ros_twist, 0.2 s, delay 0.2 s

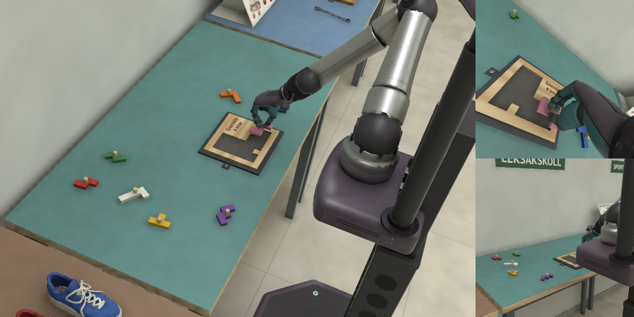R 409 -226 69, 0 0 -100, 100 -7 0, 6, tips 15 36 124, 24 57 126, 6 57 125, -10 40 63, -22 39 57. Base. Camera 37 1152 1256, 22 -69 -69, -91 -39 11

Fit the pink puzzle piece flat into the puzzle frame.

twist: {linear: {x: 0.003, y: 0.006, z: 0.001}, angular: {x: 0.00, y: 0.00, z: 0.00}}
gripper: {position: 0.003}
thumb: {thumb_x: 0.000, thumb_y: 0.000, thumb_z: 0.000}
index: {index_x: 0.000, index_y: 0.000, index_z: 0.000}
middle: {middle_x: 0.000, middle_y: 0.000, middle_z: 0.000}
ring: {ring_x: 0.000, ring_y: 0.000, ring_z: 0.000}
little: {little_x: 0.000, little_y: 0.000, little_z: 0.000}
cmd_vel: {linear: {x: 0.000, y: 0.000}, angular: {z: 0.00}}
